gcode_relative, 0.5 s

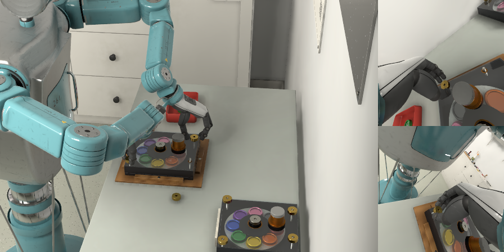R 348 -75 62, 0 0 -100, -57 82 0, 16, tips 15 31 124, 24 62 125, 6 63 125. L 521 52 64, 0 0 -100, -97 -26 1, 28, tips 15 -26 124, 24 -68 125, 6 -68 125. Base. Camera 690 -1465 1150, -10 82 -57, 99 12 -1

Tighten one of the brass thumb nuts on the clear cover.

T1 G91 G1 X-1.1 Y0.5 Z0.2 A-0.2 B0.0 C-41.6 S0.9
T1 M100 (thumb) 0.4 1.2 -0.7
T1 M100 (index) -0.2 -1.2 -0.6
T1 M100 (middle) -0.1 -1.0 -0.5
T2 G91 G1 X-0.5 Y-0.6 Z0.5 A0.0 B-0.3 C42.8 S27.9
